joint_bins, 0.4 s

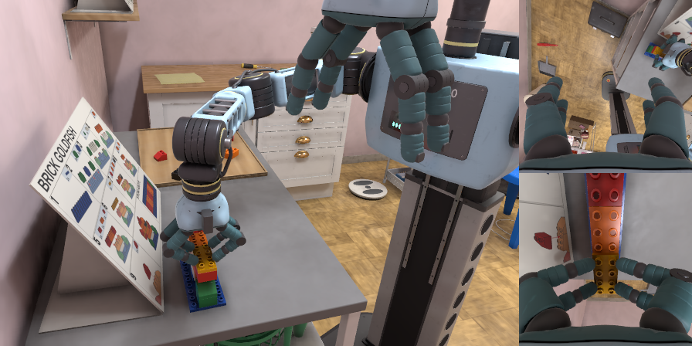R joints 81 15 -79 61 -102 93 64, 580 -92 80, 0 -1 -100, -94 34 0, 22, tips 19 -19 108, 19 19 108, -19 19 108, -19 -19 109. L joints 127 5 -112 26 -58 116 -70, 559 165 406, 0 0 -100, 0 -100 0, 112, tips 19 66 131, 19 -66 131, -19 -66 131, -19 66 131. Torso joints 679. Base. Camera 837 367 511, -56 -69 -45, -79 61 4

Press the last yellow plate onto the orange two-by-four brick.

133 151 133 160 134 140 130 83 128 123 130 128 131 130 128 130 130 128 124 130 128 128 128 129 128 128 129 255 128 128 128 128 128 128 128 128 128 128 128 128 128 128 128 128
